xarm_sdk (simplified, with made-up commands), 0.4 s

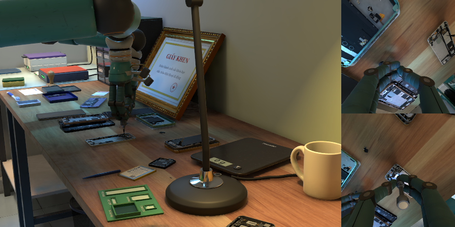R 507 -73 75, 1 0 -100, -72 -69 0, 4, tips 0 -10 145, 12 11 146, -12 12 146. L 549 66 34, -28 -12 -95, -70 -65 29, 0, tips 0 6 145, 12 -4 146, -12 -3 146. Base. Camera 71 -1256 391, 43 87 -25, 90 -45 -2
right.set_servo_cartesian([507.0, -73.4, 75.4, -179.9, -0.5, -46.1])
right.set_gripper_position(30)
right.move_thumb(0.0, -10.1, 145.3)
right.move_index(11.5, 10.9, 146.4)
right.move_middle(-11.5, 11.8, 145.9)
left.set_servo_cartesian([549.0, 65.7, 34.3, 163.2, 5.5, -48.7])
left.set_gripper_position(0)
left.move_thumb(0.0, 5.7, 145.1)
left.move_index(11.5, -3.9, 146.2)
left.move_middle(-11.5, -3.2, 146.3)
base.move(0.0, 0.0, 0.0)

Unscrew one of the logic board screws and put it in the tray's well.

right.set_servo_cartesian([506.6, -75.7, 76.2, -179.7, -0.3, -91.2])
right.set_gripper_position(0)
right.move_thumb(0.0, 6.9, 136.8)
right.move_index(11.5, -0.6, 140.9)
right.move_middle(-11.5, -3.2, 138.4)
left.set_servo_cartesian([549.0, 65.5, 33.8, 163.2, 5.6, -48.7])
left.move_thumb(0.0, 3.9, 144.4)
left.move_index(11.5, -2.4, 145.4)
left.move_middle(-11.5, -1.6, 145.9)
